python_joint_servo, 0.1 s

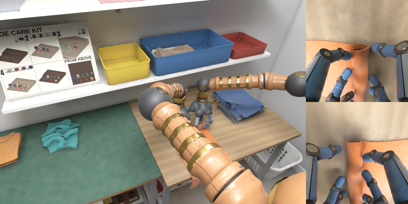R joints 16 84 -107 64 96 -76 -87, 786 -52 44, -10 0 -100, -70 71 7, 75, tips 0 -62 179, 32 0 179, 0 32 179, -62 0 179. L joints 16 93 -123 68 112 -64 -91, 783 94 45, -10 0 -100, 71 70 -7, 75, tips 0 62 179, 32 0 179, 0 -32 179, -63 0 179. Torso joints 341. Base. Camera 79 498 920, 73 -26 -64, -33 -94 1
right.servo_j([0.272, 1.459, -1.865, 1.117, 1.668, -1.319, -1.519])
right.gripper.move(0.075)
right.move_thumb(0.000, -0.062, 0.179)
right.move_index(0.032, 0.000, 0.179)
right.move_middle(0.000, 0.032, 0.179)
right.move_ring(-0.062, 0.000, 0.179)
left.servo_j([0.281, 1.628, -2.152, 1.183, 1.946, -1.125, -1.586])
left.gripper.move(0.075)
left.move_thumb(0.000, 0.062, 0.179)
left.move_index(0.032, 0.000, 0.179)
left.move_middle(0.000, -0.032, 0.179)
left.move_ring(-0.063, 0.000, 0.179)
torso.move(0.341)
base.move(0.000, 0.000, 0.000)

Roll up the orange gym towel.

right.servo_j([0.265, 1.441, -1.866, 1.098, 1.659, -1.313, -1.528])
right.move_thumb(0.000, -0.063, 0.179)
right.move_index(0.033, 0.000, 0.179)
left.servo_j([0.275, 1.607, -2.152, 1.167, 1.935, -1.121, -1.590])
left.move_thumb(0.000, 0.062, 0.178)
left.move_index(0.033, 0.000, 0.179)
left.move_ring(-0.062, 0.000, 0.179)
